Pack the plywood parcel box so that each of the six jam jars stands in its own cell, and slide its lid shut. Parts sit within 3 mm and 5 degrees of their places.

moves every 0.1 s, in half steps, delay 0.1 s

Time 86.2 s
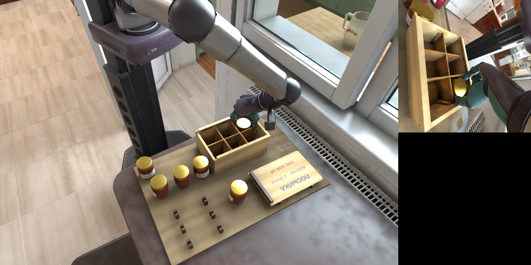C550 R535679411508596527404500529032t515514624i515578625m506545563r490543556l478541551e494570387

R432446464m500500506r500497503l500498505
R400466454m500498507r500498506
R382488447t500501500m500500506r500499504
R373500444m500500505r500500503
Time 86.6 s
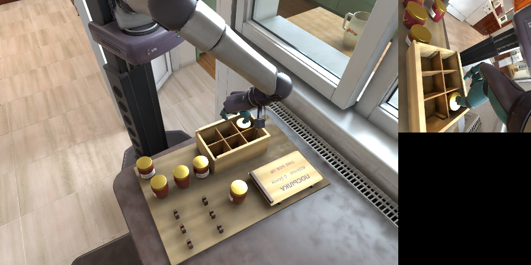C550 R523671405508596526404500529031t515514624i515578625m506543569r491540560l478539555e485561384

R370504444r500500502l501500502
R370504444m500500503
R370504444r500500502
R372504443m500500501r500500502l500500502
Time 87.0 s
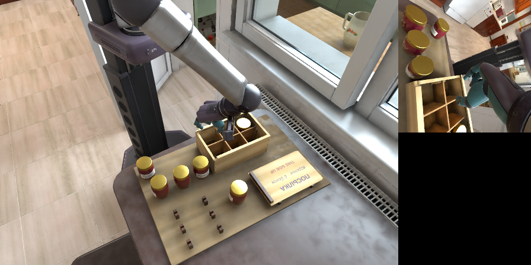C550 R498672394509596527404500529031t515515624i515578625m506543574r491540563l479539557e465555379

R372504443
R372504443r500500502l500500502
R370504444
R370504444499500501500
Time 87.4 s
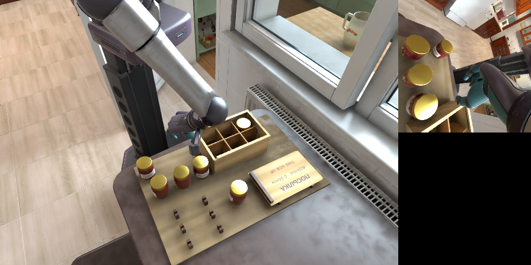C550 R476673384509596527404500529031t515515624i515578625m506544574r491540566l479539559e450551379

R373504444
R377504445
R392504454
R415502465
